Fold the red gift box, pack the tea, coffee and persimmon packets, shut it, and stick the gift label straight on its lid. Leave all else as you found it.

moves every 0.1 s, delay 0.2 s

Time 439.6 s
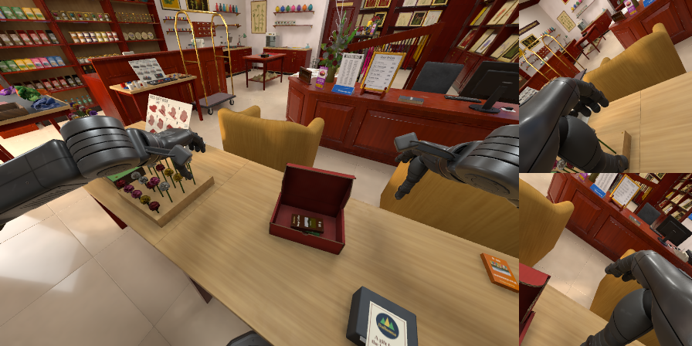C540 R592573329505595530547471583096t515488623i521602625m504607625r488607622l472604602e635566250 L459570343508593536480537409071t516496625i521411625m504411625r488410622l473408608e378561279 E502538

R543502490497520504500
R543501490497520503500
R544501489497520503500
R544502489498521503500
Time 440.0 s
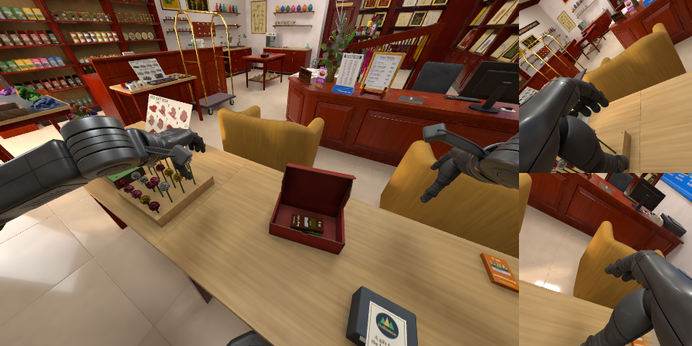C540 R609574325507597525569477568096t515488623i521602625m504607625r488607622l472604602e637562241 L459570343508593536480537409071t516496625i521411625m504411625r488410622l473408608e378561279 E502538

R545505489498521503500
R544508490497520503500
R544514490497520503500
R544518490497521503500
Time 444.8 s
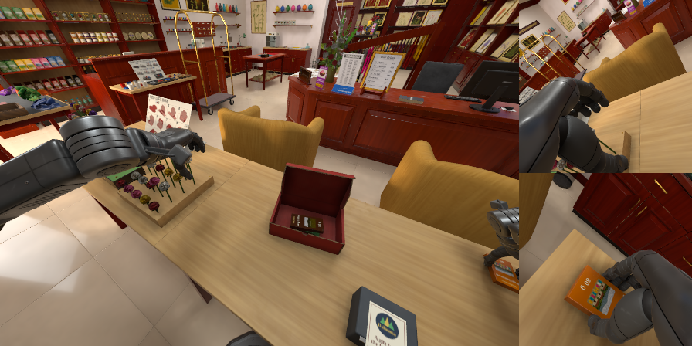C540 R692648303500600500587500450053t516520624i521590628m504585626r488587622l472594608e633578248 L458570342508593536480537409071t516496625i521411625m504411625r488410622l473408608e378561279 E502538

R499498501
hold
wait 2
R499479500t498513498l500499500
R498461500
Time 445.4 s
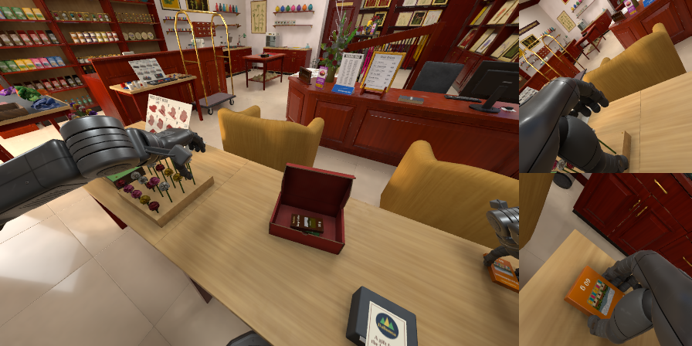C540 R692647303500600500587500450052t516520624i521589628m504585626r488586622l472592608e633578248 L458570342508593536480537409071t516496625i521411625m504411625r488410622l473408608e378561279 E502538

R497447500500499499500t498514497l500497501
R492449500500496499500
R482449504501492499500
R472452506502488498500
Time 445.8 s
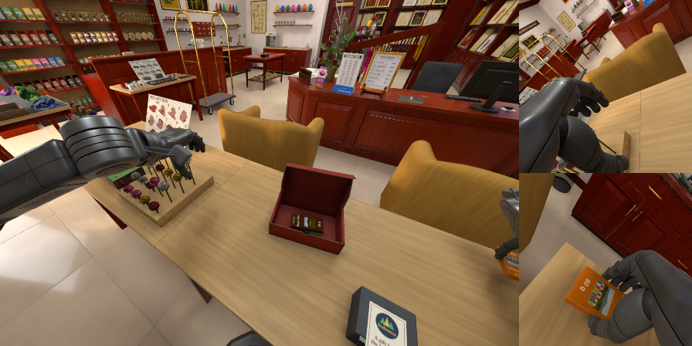C540 R691633303501600500587499451052t516520624i521589628m504585626r488586622l472590609e634574245 L458570342508593536480537409071t516496625i521411625m504411625r488410622l473408608e378561279 E502538

R463455508502484498500
R458458509502482497500
R454459511502480497500
R455460511502480497500
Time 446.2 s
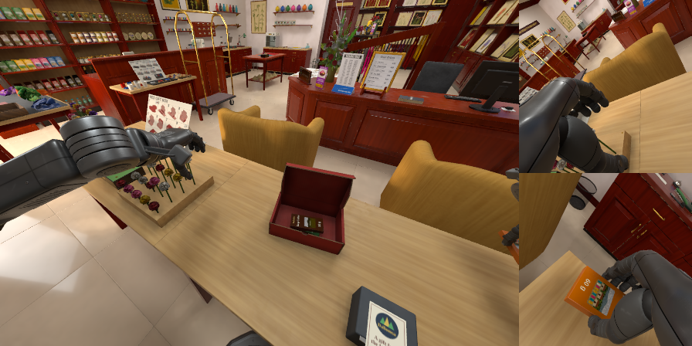C540 R680615306503600503594498467052t516520624i521589628m504585626r488586622l473589609e637565237 L458570343508593536480537409071t516496625i521411625m504411625r488410622l473408608e378561279 E502538

R455459511502480497500
R455459511502480497500
R455460511503480498500
R455460511503480498500
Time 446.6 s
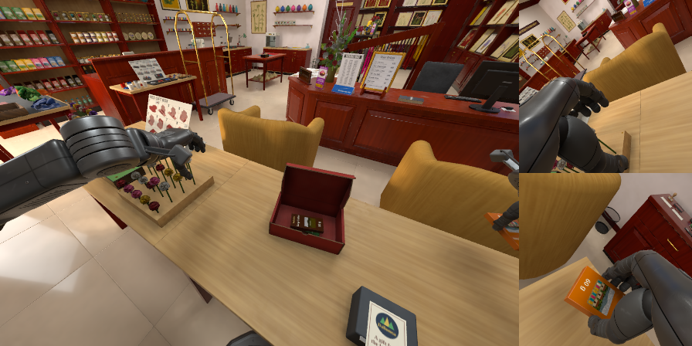C540 R663600311508599507600493493052t516520624i521589628m504585626r488586622l473589609e638559230 L458570343508593536480537409071t516496625i521411625m504411625r488410622l473408608e378561279 E502538

R454462510502480497500
R454464511502480497500
R454469511502480497500
R454475512503479497500t497514497m501485497r500498500
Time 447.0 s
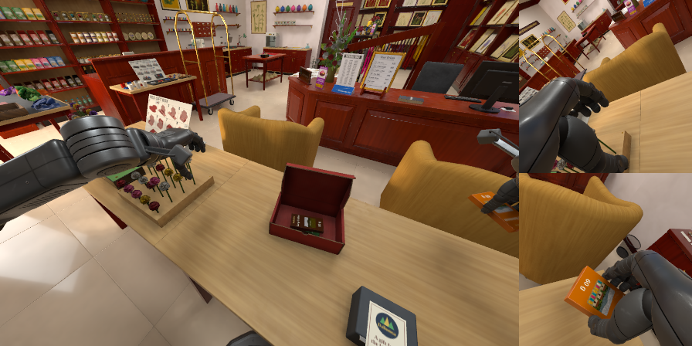C540 R646585315509599512597488520052t516520624i521589628m504585626r488586622l473589609e638557230 L459570343508593536480537409071t516496625i521411625m504411625r488410622l473408608e378561279 E502538

R455482511503479497500
R455486511503480497500e499503513
R455491511502480497500e499503513
R454494511502480497500
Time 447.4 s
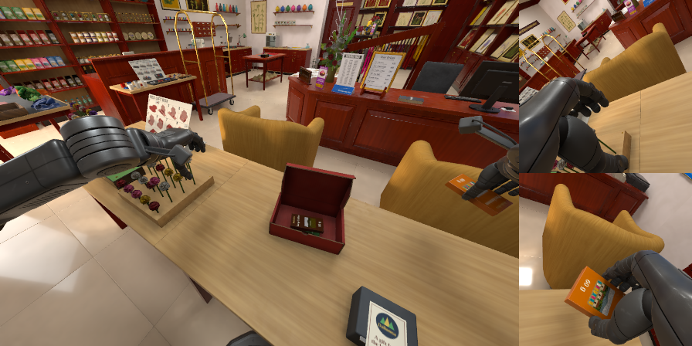C540 R628576320509598518587483546052t514519624i521589628m504585626r488586622l473589609e638559234 L459570342508593536480537409071t516496625i521411625m504411625r488410622l473408608e378561279 E502538

R454496511502479496500
R455496511503479496500
R455497511503480497500
R456497510503480497500
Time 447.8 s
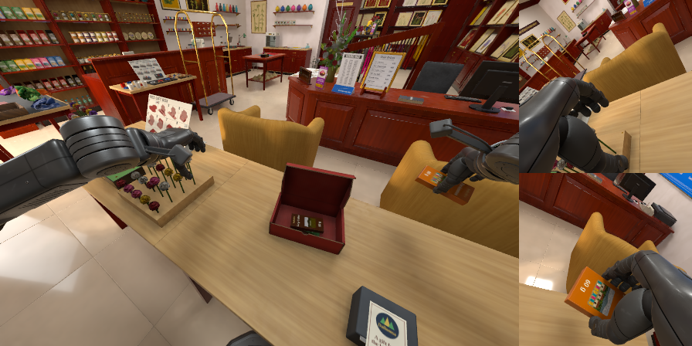C540 R610573325509597524570477567053t514519624i521589628m504585626r488586622l473589609e637561240 L459570342508593536480537409071t516496625i521411625m504411625r488410622l473408608e378561279 E502538

R455496510503480497500
R456496510502480497500
R455496511502480497500
R455497511503479497500
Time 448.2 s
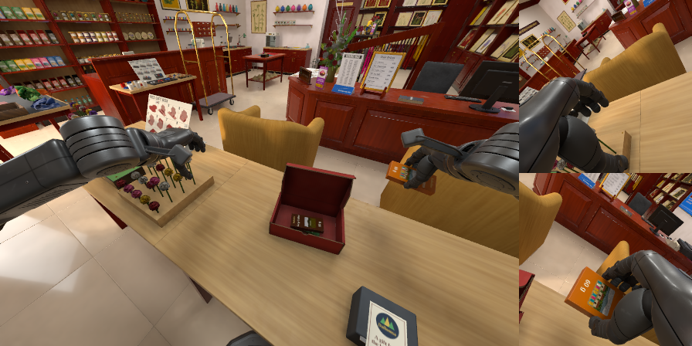C540 R593572329506595529549471583053t514519624i521589628m504585626r488586622l473589609e635564248 L459570342508593536480537409071t516496625i521411625m504411625r488410622l473408608e378561279 E502538

R455497511503480497500t500514497r500497500
R455497510503480497500
R456496510503480497500
R456496510503480496500
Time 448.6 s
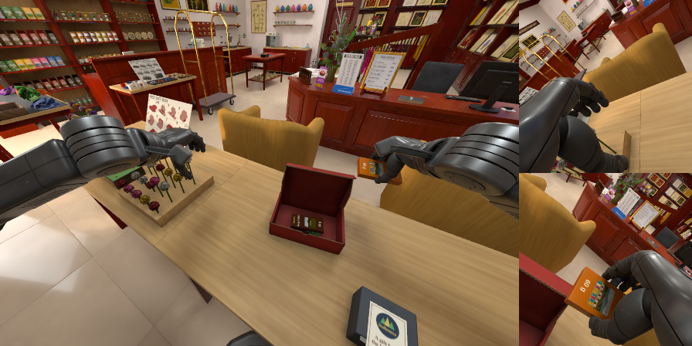C540 R575571334502594533523467592053t514519624i521589628m504585625r488585622l473589609e632568258 L459570342508593536480537409071t516496625i521411625m504411625r488410622l473408608e378561279 E502538

R456496511503479496500e484503525
R458496510502481497500e485502523
R473497506501487499500
R489498502501495500500
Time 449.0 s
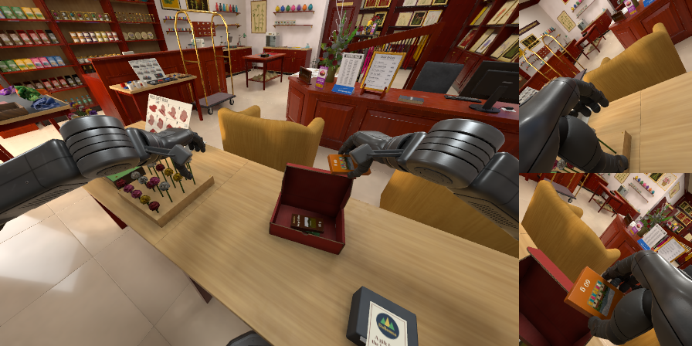C540 R558570339497593537495463593053t515519624i521589628m504584625r488585622l472589609e626571269 L459570342508593536480537409071t516496625i521411625m504411625r488410622l473408608e378561279 E502538

hold
hold
hold
R500499499
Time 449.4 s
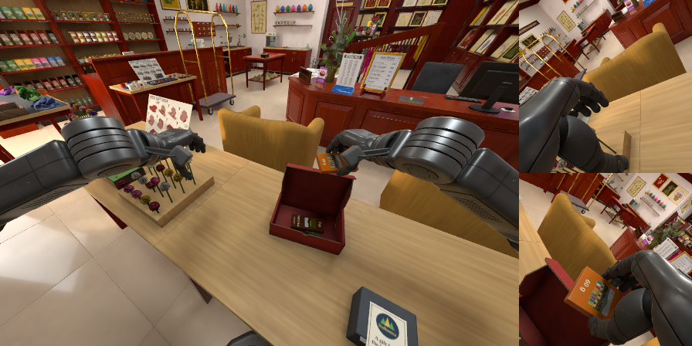C540 R553570340495593537488463592053t515519624i521589628m504584625r488585622l472589609e623571273 L459571343508593536480537409071t516496625i521411625m504411625r488410622l473408608e378561279 E502538

hold
R500499498
R501500498
hold
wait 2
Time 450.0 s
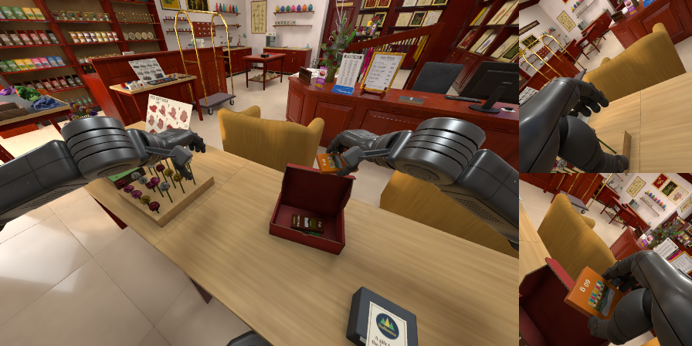C540 R553570340495593537488463592053t515519624i521589628m504584625r488585622l473589609e624572272 L459570343508593536480537409071t516496625i521411625m504411625r488410622l473408608e378561279 E502538

B500500499
B500499490
B499497473
B499496455
B498495441
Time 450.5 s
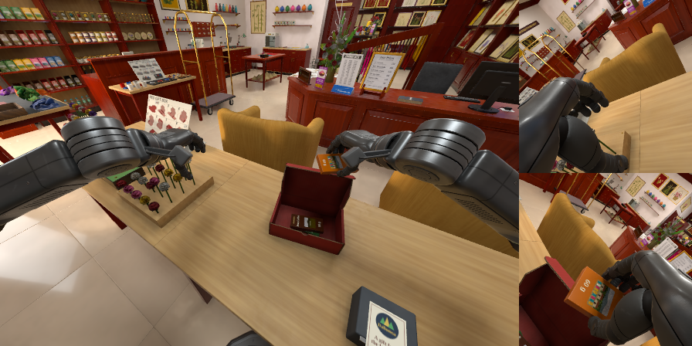C540 R553571340495593537488463592053t515519624i521589628m504584625r488585622l473589609e624572272 L459570343508593536480537409071t516496625i521411625m504411625r488410622l473408608e379561279 E502538

B498494436
B498493436
B499495446
B499496459
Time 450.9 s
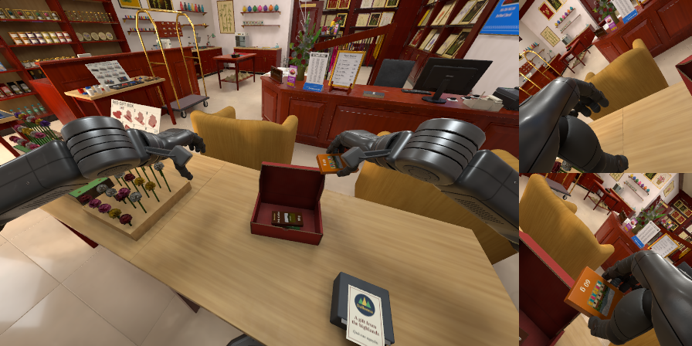C540 R553571340495593537488463592053t515519624i521589628m504584625r488585622l472589609e624572272 L459571343508593536480537409071t516496625i521411625m504411625r488410622l473408608e379561279 E502538

B499498478
hold
R498498499
hold
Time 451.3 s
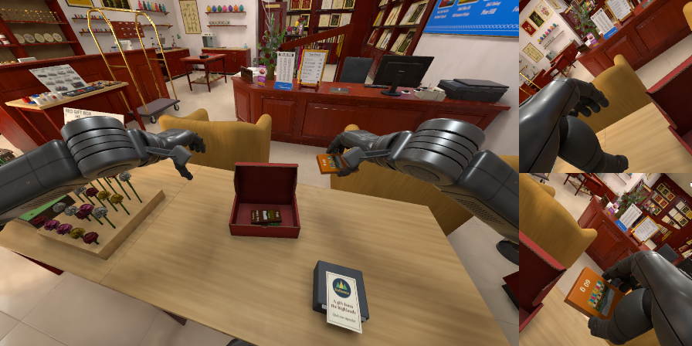C540 R553571340495593537488463592053t515519624i521589628m504584625r488585622l472589609e623572272 L459570343508593536480537409071t516496625i521411625m504411625r488410622l473408608e378561279 E502538

hold
hold
R483511498498500500500
R465523497495501499500
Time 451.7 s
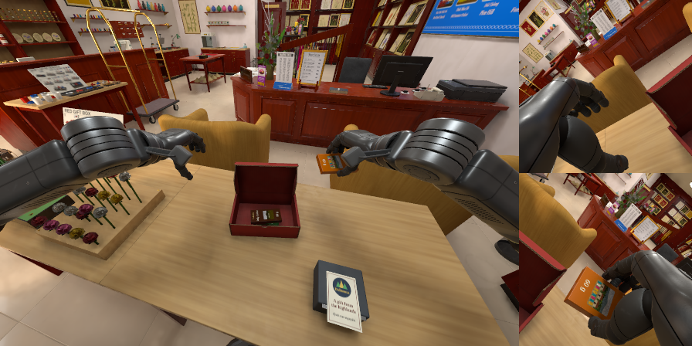C540 R553570340495593537488463592053t515519624i521589628m504584625r488585622l473589609e624572272 L459570343508593536480537409071t516496625i521411625m504411625r488410622l473408608e379561279 E502538

R451531496493501499500
R451530497493502499500
R452531497493501499500
R454531496493501499500
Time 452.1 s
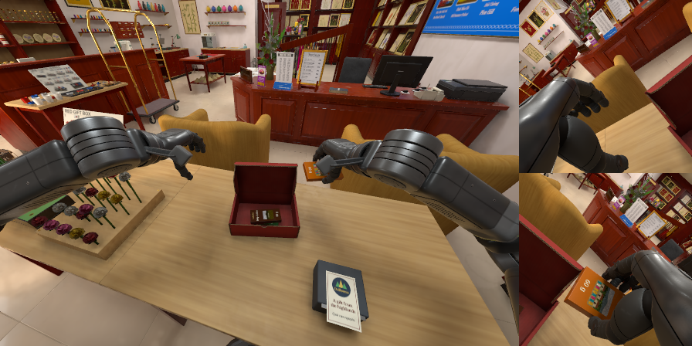C540 R542578339496595532489468594053t515519624i521589628m504584625r488585622l472589609e616575281 L459570343508593536480537409071t516496625i521411625m504411625r488410622l473408608e378561279 E502538

R455530496494501499500e460512524
R454531496493501499500e458512522
R456533499493501499500e460513517
R460536503492501499500
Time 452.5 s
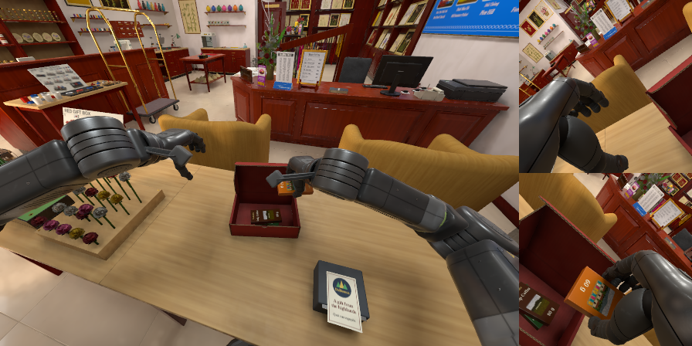C540 R524591338497597523490477597053t515519624i521589628m504584625r488585622l472589609e600581293 L459571343508593536480537409071t516496625i521411625m504411625r488410622l473408608e379561279 E502538

R471540512492501499500
R482544521491500499500
R493546527491500500500t498515497
R500544528492500500500
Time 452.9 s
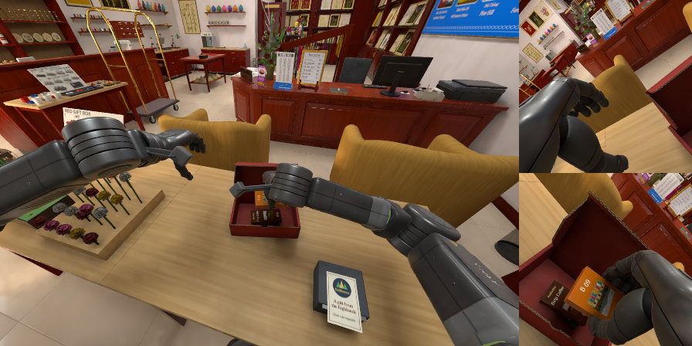C540 R508605339499599512491488599053t515519624i521589628m504584625r488585622l472589609e586587298 L459571343508593536480537409071t516496625i521411625m504411625r488410622l473408608e379561279 E502538

R502541523495500500500e497511496
R503539517498500500500e498511496
R502535511e499512495
R502530508
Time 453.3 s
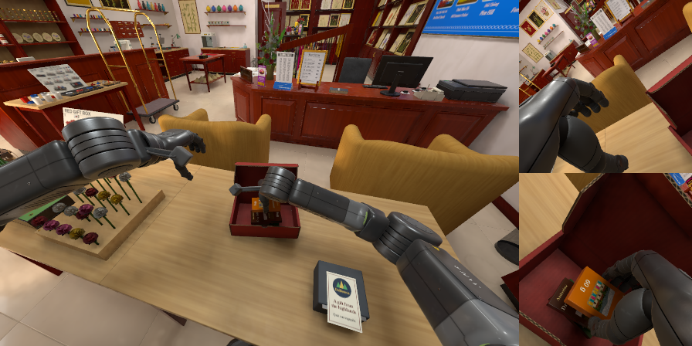C540 R506623349500600501491499600053t515519624i521589628m504584625r488585622l472589609e581592297 L459571343508593536480537409071t516496625i521411625m504411625r488410622l473408608e379561279 E502538

R502523504
R502517501
R501509499
hold
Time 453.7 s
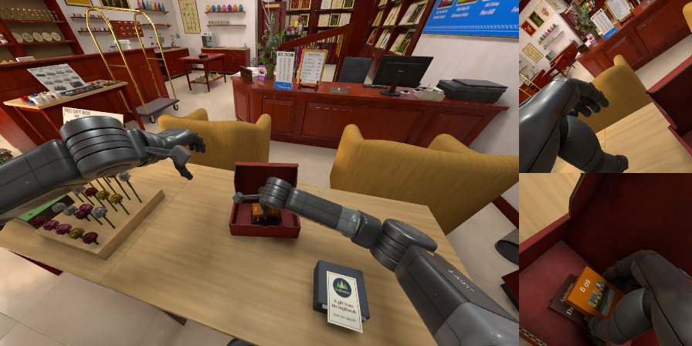C540 R507636353500600500491500600053t515519624i521589628m504584625r488585622l472589609e581596295 L459570342508593536480537409071t516496625i521411625m504411625r488410622l473408608e379561279 E502538

hold
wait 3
R502498499
hold
R502498499
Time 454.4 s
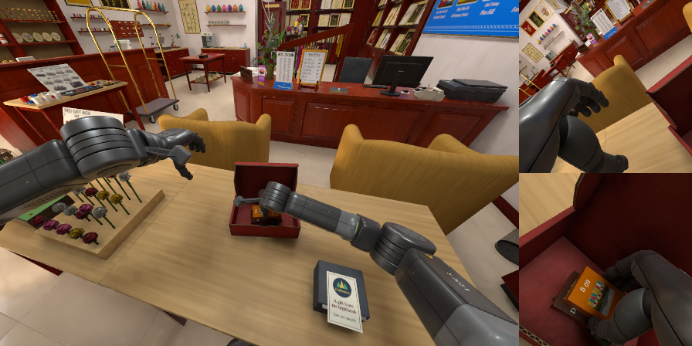C540 R507638353500600501491499600053t515519624i521589628m504584625r488585622l472589609e581598294 L459570342508593536480537409071t516496625i521411625m504411625r488410622l473408608e379561279 E502538

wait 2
Rt499507499m500493499r500499500
Rt501500500m500499500r500499500
Rt500499500i500501500m500501500r500501500l500501500
Rt500499500i500502500m500502500r500502500l500502499
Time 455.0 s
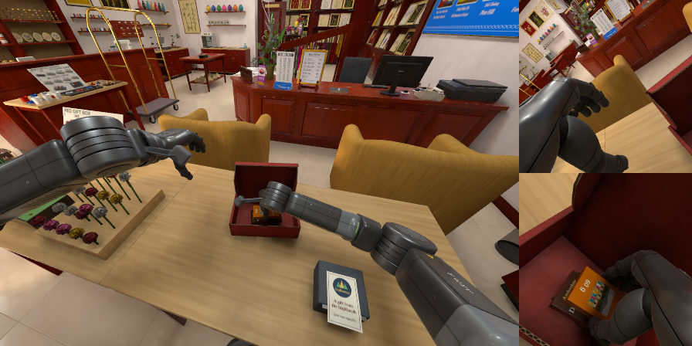C540 R507638353500600501491499600053t515518624i521589628m504584626r488585622l472589609e581598294 L459570342508593536480537409071t516496625i521411625m504411625r488410622l473408608e379561279 E502538

Rt499499500i500503500m500502500r500503500l500503499
Rt499498500m500503500r500504500l500503499
Rt500497500l500503499
Rt500495500i500504499m500503500
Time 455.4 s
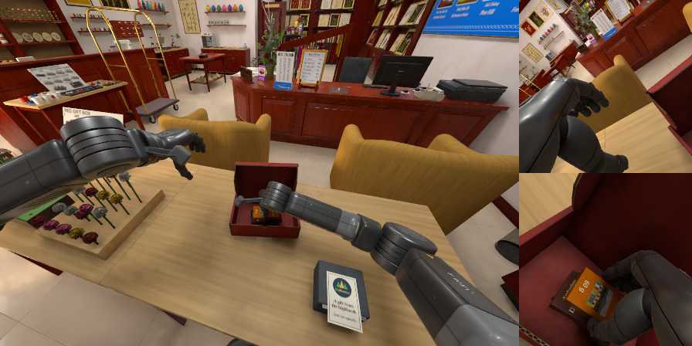C540 R507638353500600501491499600058t515516624i521591628m504587626r488587622l473589609e581598294 L459570342508593536480537409071t516496625i521411625m504411625r488410622l473408608e379561279 E502538

Rt500490500i500507499r500501500
Rt500491500i500508498
Rt500493500
Ri500502499
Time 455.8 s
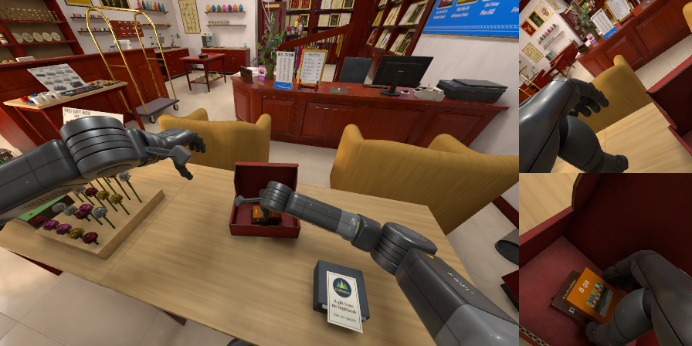C540 R507638353500600501491499600068t515509624i521595627m504590626r488589622l473592608e581598294 L459570342508593536480537409071t516496625i521411625m504411625r488410622l473408608e379561279 E502538

R501489498i500499499
R501470496i500497499
R504454491i500497499
R508448485502500500500i500497500e511479506
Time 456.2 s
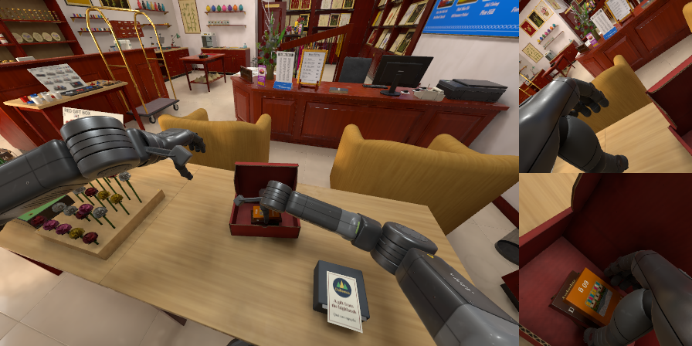C540 R507636353500600501491500600074t515504624i521597626m504590626r488590622l473592608e581597294 L459570342508593536480537409071t516496625i521411625m504411625r488410622l473408608e379561279 E502538

R517452478504500500500i500496500e520481501
R526455470507500501500i500496500e530485494
R531458468506500501500i500496500
R529453472504501501500
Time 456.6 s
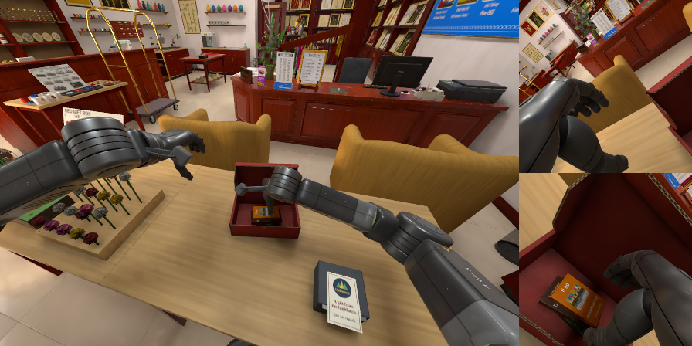C540 R511617347500600505491495599072t515504624i521592625m504590626r488590622l473592608e586591296 L459571342509593536480537409071t516496625i521411625m504411625r488410622l473408608e379561279 E502538

R521446484498502500500
R511442497492503499500e497459516
R502439508488503499500e492440521
R498438514487504499500e490428519
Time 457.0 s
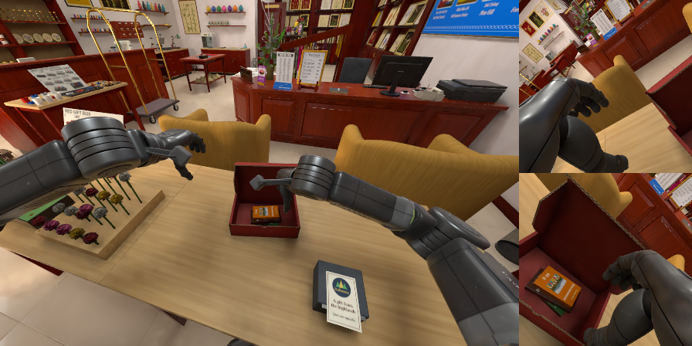C540 R520599338499600508493492599070t515504624i521589625m504590626r488590622l473592608e595585294 L459571343508593536480537409071t516496625i521411625m504411625r488410622l473408608e378561279 E502538

R495446524489503499500e488431513
R492460537492502499500e481447510
R490475550496501500500e472466510
R488486556
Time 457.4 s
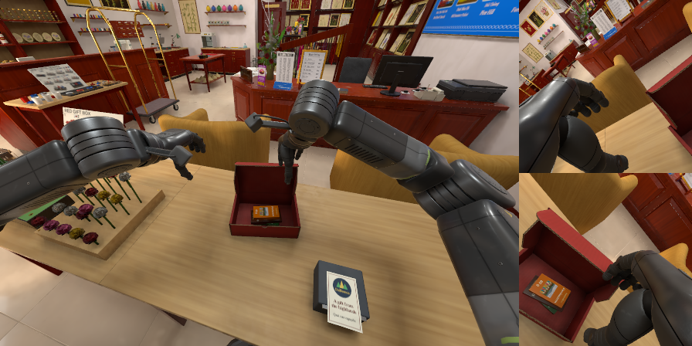C540 R520577345501600492497508600070t515504624i521589625m504590626r488590622l473592608e591559301 L459571343508593536480537409071t516496625i521411625m504411625r488410622l473408608e379561279 E502538

R488502556
R489522551
R493528537
R497519518
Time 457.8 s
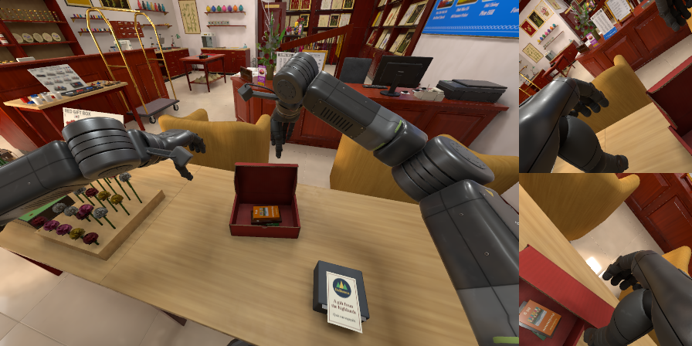C540 R515574366500599489498511599070t515504624i521589625m504590626r488590622l473592608e579550305 L459571343508593536480537409071t516496625i521411625m504411625r488410622l473408608e379561279 E502538

hold
hold
hold
hold
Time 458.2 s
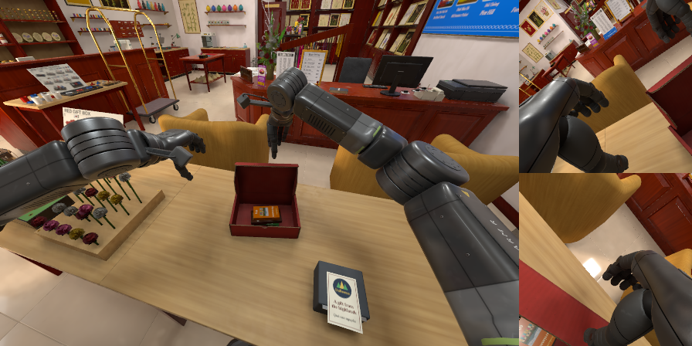C540 R513580373500599489498511599070t515504624i521589625m504590626r488590622l473592608e573553307 L459571342508593536480537409071t516496625i521411625m504411625r488410622l473408608e379561278 E502538

hold
R500500500
hold
R501500499
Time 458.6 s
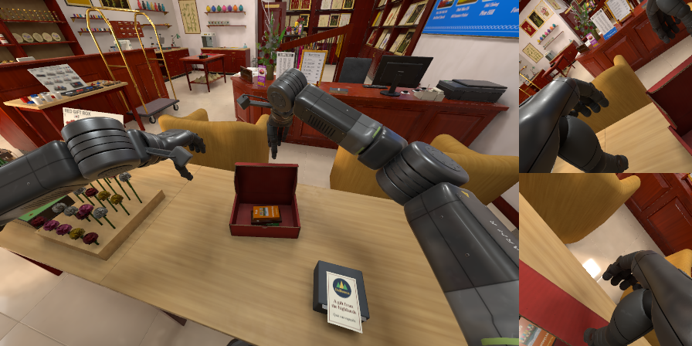C540 R513580373500599490498510599070t515504624i521589625m504590626r488590622l473592608e574553307 L459571342508593536480537409071t516496625i521411625m504411625r488410622l473408608e379561278 E502538

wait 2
R501499499
R501501499t500503500i500498500m500497500r500498500l500497501
R501510497t500509500i500492500m500492500r500492500l500492501
R502521494500501500500t500512500i500488500m500488500r500489500l500488501
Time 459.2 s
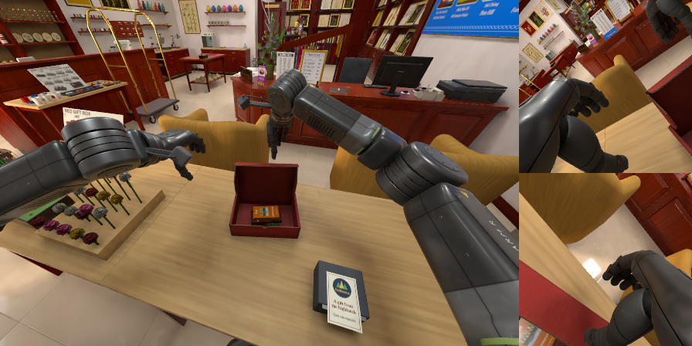C540 R513580374500599490498510599070t515504624i521589625m504590626r488590622l473592608e573554307 L459571342508593536480537409071t516496625i521411625m504411625r488410622l473408608e379561278 E502538

R502525486t500512500i501489500m500488500r500489500l500489500
R501522480t500510500i500488500m500487500r500488500l499490499
R500521476t500508500i500495500m500494500r500495500l500497500e515512496
R500523477t500502500i500495500m500495500r500494500l500496500
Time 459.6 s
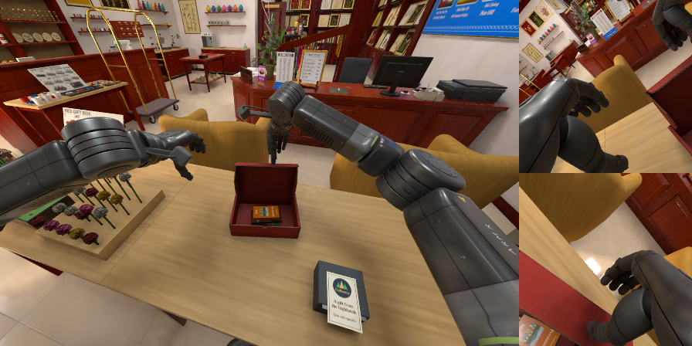C540 R513587371500599490499510599048t515515624i521578626m504579626r488579622l473579610e576558306 L459571342508593536480537409071t516496625i521411625m504411625r488410622l473408608e379561278 E502538

R500524479t501503500
R500524482t501501500
R501521485t501509499i500494499m500497499
R501518488t501512498i500493499m500496499r500494500l500493500
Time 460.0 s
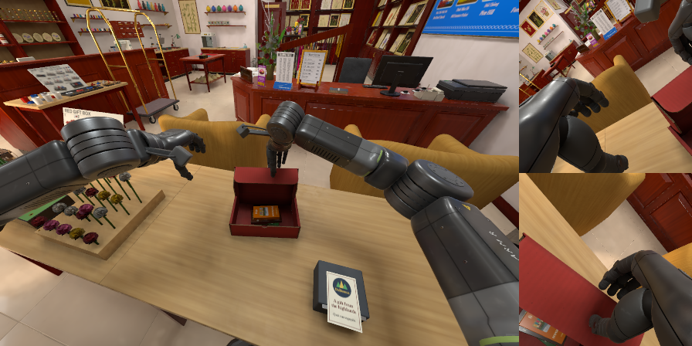C540 R513596363500599490499510599035t514521624i521571626m504571626r488571622l473573609e581563305 L459571342508593536480537409071t516496625i521411625m504411625r488410622l473408608e379561279 E502538

R501515489t501506499i500496499m500498499
R501515490
R501511494t501505499i500499500
R501507498i500500501m500501500
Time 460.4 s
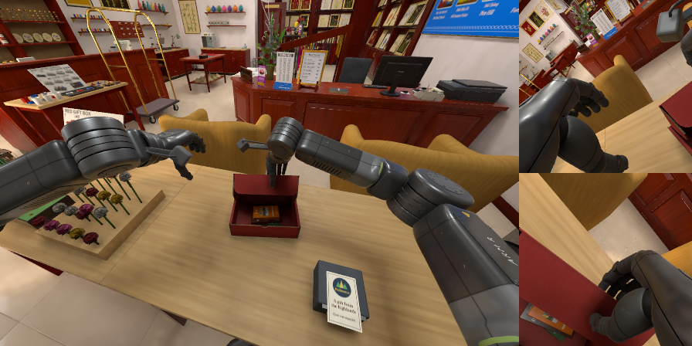C540 R513602358500600490499510600030t515522624i521568625m504568625r488566622l473568609e583567304 L459571343508593536480537409071t516496625i521411625m504411625r488410622l473408608e379561279 E502538

Rt501509499
Ri500499500m500499500r500501500
hold
Rt501509499
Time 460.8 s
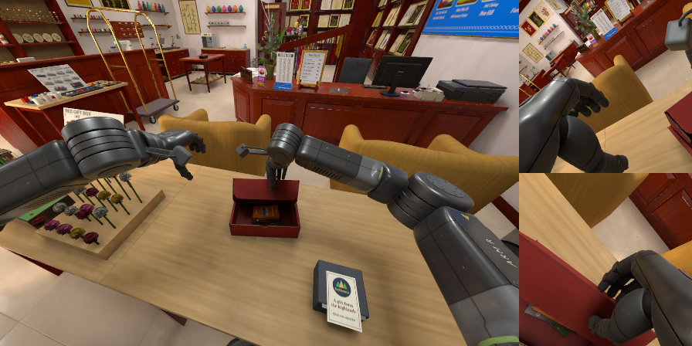C540 R512604356500599490499510599034t515519624i521569626m504568625r488565622l473566609e584568304 L459571343508593536480537409071t516496625i521411625m504411625r488410622l473408608e379561279 E502538

Rt501508499i500499499r500499500
R502504499502500500500t501510498
R501506494506500500500
R501508490510500500500t501510499i500499500
R501508488511500499500r500499499
R501509488512500499500
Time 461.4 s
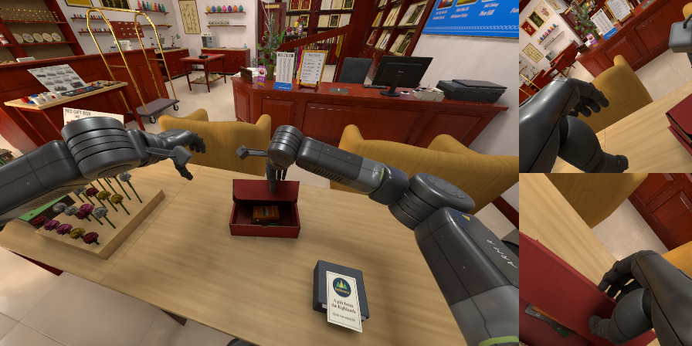C540 R512605355500600493498507600034t515520624i521569625m504568625r488565622l473566609e585569303 L459571343508593536480537409071t516496625i521411625m504411625r488410622l473408608e379561279 E502538

R501509489512500499500i500498500r500498499e508506496
R501511489511500500500e507507496
R500510490511500500500t500508499r500499500
R501511491511500500500
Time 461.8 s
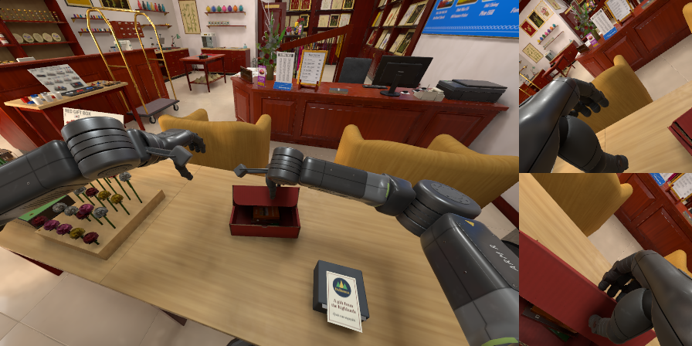C540 R512607351501600508498492600033t515521624i521570625m504569625r488565621l473566609e588572302 L459571343508593536480537409071t516496625i521411625m504411625r488410622l473408608e379561279 E502538

R501511491512500499500
R501512492511500499500
R501512492511501499500
R501512492511501500500
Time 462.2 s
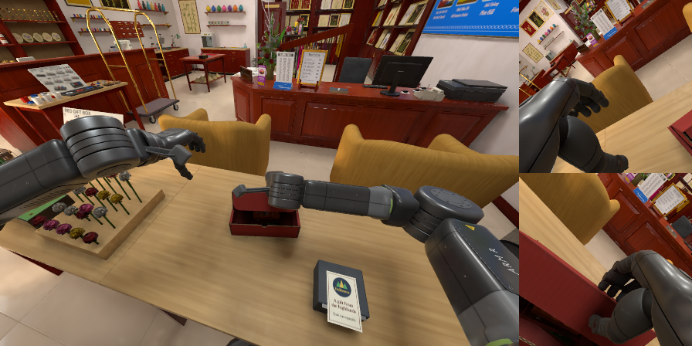C540 R512611348501597523498477597033t515521624i521570625m504569625r488565622l473566609e590575300 L459570343508593536480537409071t516496625i521411625m504411625r488410622l473408608e379561279 E502538

R500512492512500500500
R501512493511500499500
R501512494511500499500e498510497
R501513494512500499500e498510497
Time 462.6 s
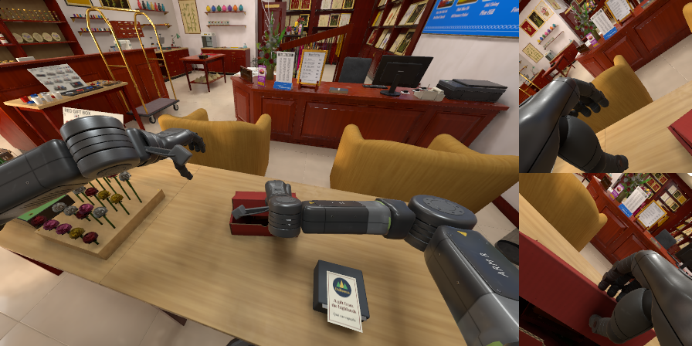C540 R512615345502593537498463593033t514521624i521570626m504569625r488565622l473566609e591580298 L459570343508593536480537409071t516496625i521411625m504411625r488410622l473408608e379561279 E502538

R501514494513500499500
R501515494512501499500
R501514495511501500500
R501510497509500500500
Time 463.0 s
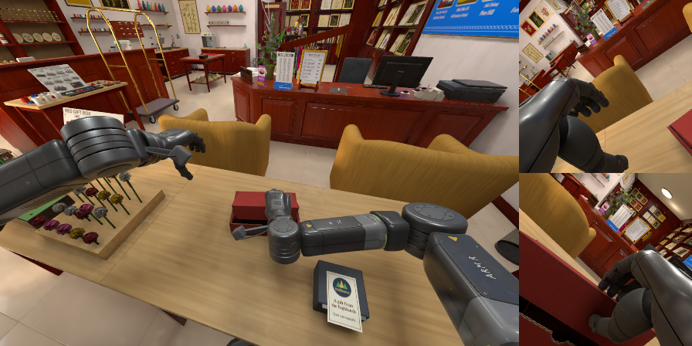C540 R512620343503586551497449586033t514521624i521570626m504569625r488565622l473566609e590584297 L459570343508593536480537409071t516496625i521411625m504411625r488410622l473408608e379561279 E502538

R501505499
hold
hold
R502499499493500501500t501505499
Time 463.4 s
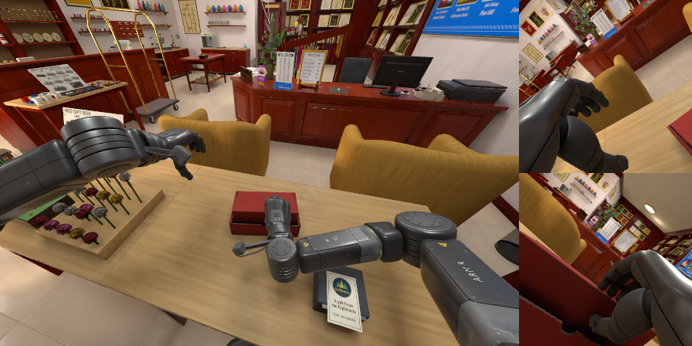C540 R512623341504580560497440580033t514521624i521570626m504569625r488565622l473566609e589589296 L459570343508593536480537409071t516496625i521411625m504411625r488410622l473408608e379561279 E502538

R503497498486499503500t500502500i500499500m500499500r500499500
R504495497481499503500t500499500i500501500m500501500r500501500l500501500e510487501
R504496496480499503500i500501500r500502500l500502500e509485502
R503497496480499502500t500499500i500502500m500501500r500502500l500503500
